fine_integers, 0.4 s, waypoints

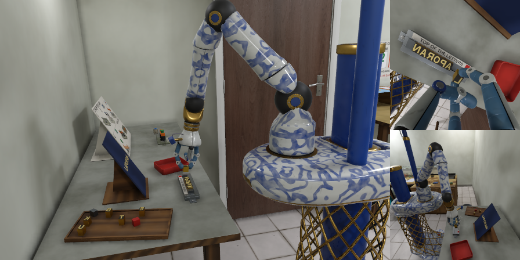R 373 -232 77, 18 -1 -98, 2 -100 1, 27, tips 0 28 103, 16 8 147, -16 9 147. Base. Camera 536 836 523, -18 -95 -27, -98 20 -5
37294,-23231,7665,31167,396,2796,2708,0,2837,10273,1583,825,14712,-1618,875,14692,0,0,0

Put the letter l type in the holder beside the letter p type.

37156,-23456,6578,31197,268,2914,1206,0,2864,10189,460,681,14283,-362,720,14195,0,1,-1
